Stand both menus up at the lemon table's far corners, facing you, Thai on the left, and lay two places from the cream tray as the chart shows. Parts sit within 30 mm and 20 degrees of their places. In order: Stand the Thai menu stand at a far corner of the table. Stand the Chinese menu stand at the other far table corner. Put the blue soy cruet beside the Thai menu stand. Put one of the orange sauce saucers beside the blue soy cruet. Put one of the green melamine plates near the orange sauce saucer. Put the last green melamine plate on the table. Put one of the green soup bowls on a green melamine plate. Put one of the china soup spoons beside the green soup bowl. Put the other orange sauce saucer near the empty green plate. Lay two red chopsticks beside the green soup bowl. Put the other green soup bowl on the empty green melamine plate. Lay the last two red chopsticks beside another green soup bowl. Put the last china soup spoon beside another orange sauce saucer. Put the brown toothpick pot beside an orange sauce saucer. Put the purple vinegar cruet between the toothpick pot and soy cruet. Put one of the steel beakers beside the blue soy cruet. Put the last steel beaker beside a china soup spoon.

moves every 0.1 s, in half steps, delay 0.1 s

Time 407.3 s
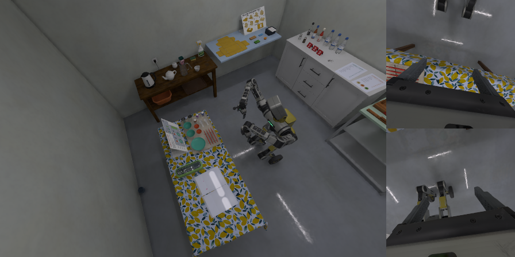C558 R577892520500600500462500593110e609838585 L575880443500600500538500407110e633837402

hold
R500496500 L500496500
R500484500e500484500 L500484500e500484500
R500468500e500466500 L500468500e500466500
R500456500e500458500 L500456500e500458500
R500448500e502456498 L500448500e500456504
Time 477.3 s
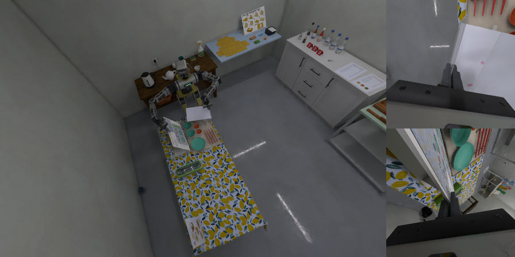C558 R376881472558570459581450531003e323852563 L489895550519598502402519489002e517839610

R506510504
R504506502
R502502502
hold
hold
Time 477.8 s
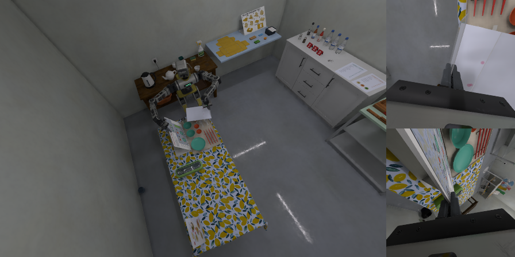C558 R378884473559570460581450531003e323853563 L489895550519598502402519489002e517839610

hold
R502500502500500500540
R502500502500500500540
R500500500500500500540
R498500500500500498527
hold
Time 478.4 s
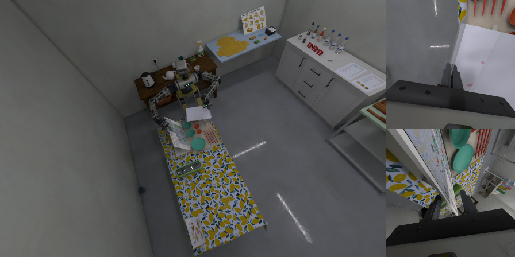C558 R378884473558570459581450531059e323853563 L489895550519598502402519489002e517839610

R500500500500500500500
R498496500
R484476505500498502500
R469456510500492504500 L498498500500500504500
R465454520497476512500 L498500502500502508500
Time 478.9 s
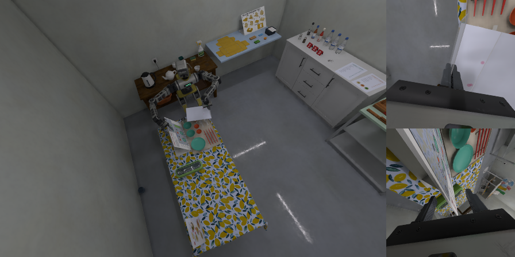C558 R375880473559570460581451532070e322852564 L489895550519598502402519489002e517840610

R468462530495460522500 L500502502499502514500
R476474533492452526500e517476489 L502504500497502520500
R480486531488450525500e515478491 L502504500497504524500
R482490531485448523500 L502506502498506526500
R482490531483448523500 L500506502498506528500
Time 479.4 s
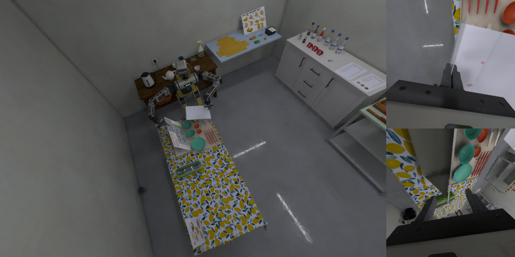C558 R368872480556579476571468562070e325847562 L489896551506600500401506491002e522842613

R486486529481450521500 L502504502498504528500
R492486532481450517500 L502506502498504528500
R504486536479450515500 L502506502498506528500
R517484543477448513500 L502506502498506530500
R537480550479448509500 L502504504500504530500
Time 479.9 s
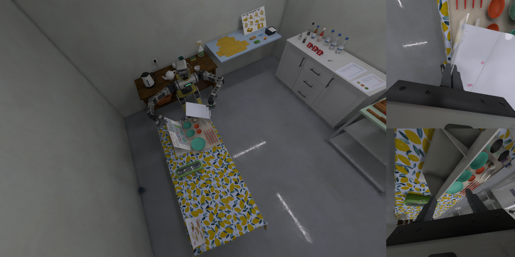C558 R366869489550585486536494593070e324846564 L489898551481598499402481497002e528849618

R555478555480448507500 L502504504500504528500
R563478558480448505500 L502504502500504528500
R567476560480446503500 L502504504500504528500
R568476562480446501500e500490502 L502502502500504526500
R568476562478448499500 L502502502501506522500
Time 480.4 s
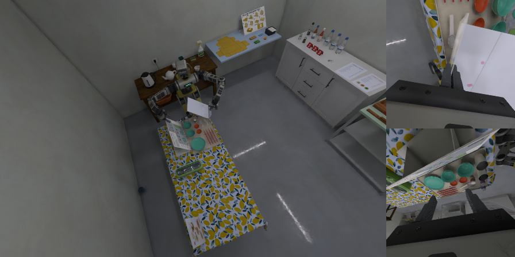C558 R380863505550587494486515598070e322846565 L490900552457590501410457501002e532856622

R569476560480448495500 L502502504501504520500
R569476560480446493500 L502502502501502518500
R570476562481446489500 L502500502501502516500
R570474562483448487500 L500498502501502512500
R568474562485448487500e521488487
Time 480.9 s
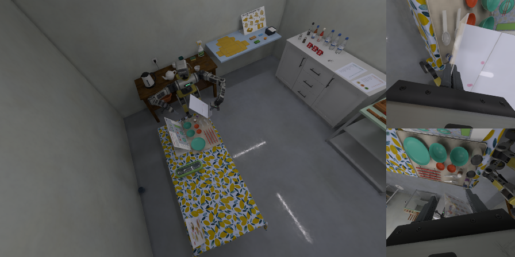C558 R400856522555584503442536573070e323844564 L491901553442581503419442505002e532861622

R570474564487446485500e525486485 L498498500500500504500
R568474566489446481500
R566474562489448481500
R563476558491452481500
R557480556495458482500
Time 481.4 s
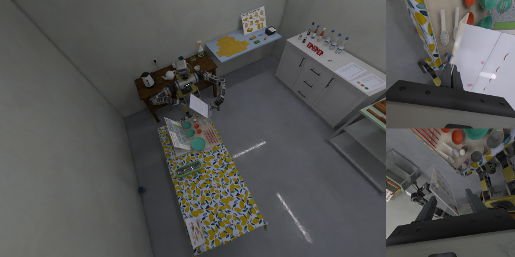C558 R421848541561576524421555527070e333841558 L491901553440580503420440505002e532861622

R545482547497464486500
R534486536499470488500
R521492519500484492500
hold
hold
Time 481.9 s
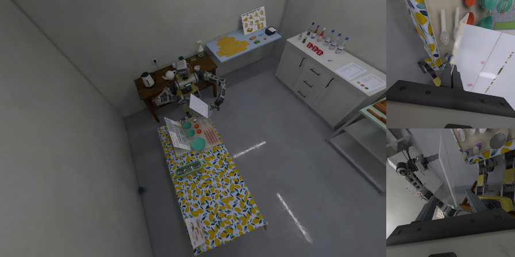C558 R430845551560570539423564505070e339842555 L491901553440580503420440505002e532861622

R498500500
R502504502
R517522517500500502500
R534542532e506502496
R542550537
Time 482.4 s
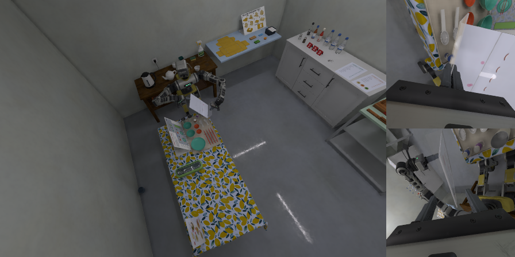C558 R432847552560570539423564505070e339842554 L491901553440580503420440505002e532861622

R540548532
R535542524
R527530518
R513516509
hold
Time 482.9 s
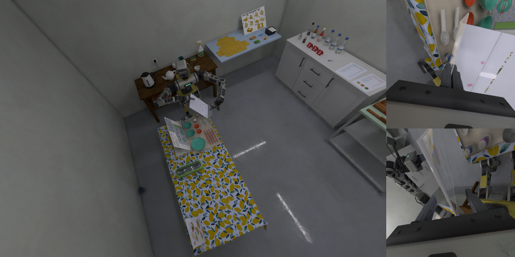C558 R442859560560570539423563505070e343844553 L491901553440580503420440505002e532861622

R500500500
hold
R500500500500500500460
R500500500500500500460
R500500500500500500460
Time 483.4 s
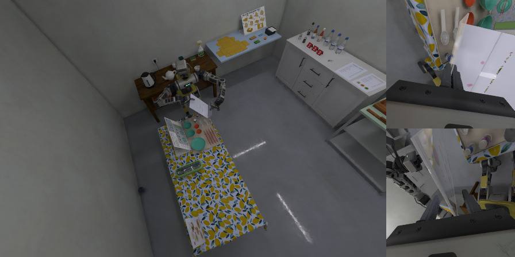C558 R443859560560570539423563505040e343845552 L491901553440580503420440505002e532861622

R500500502500500500477
hold
R500498500500500500497 L500498500500500504500
hold
hold
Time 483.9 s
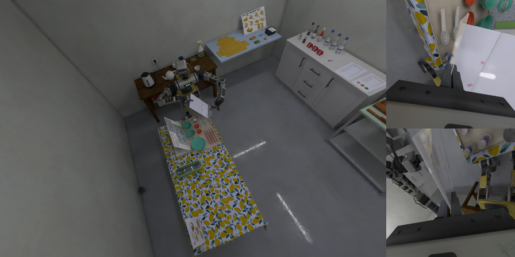C558 R443860561559571539422563505004e343844552 L491901553440580504420440505002e532861622

R500498500500500498508
hold
hold
hold
R500500500
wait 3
L498498500500500502540
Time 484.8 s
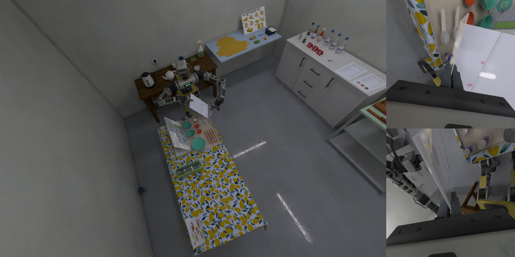C558 R443860561559571539422563504005e343844552 L491901553440580504420440505002e532861622

L498498500500500502540
L500500500500500502540
L502502500500500500512
hold
hold
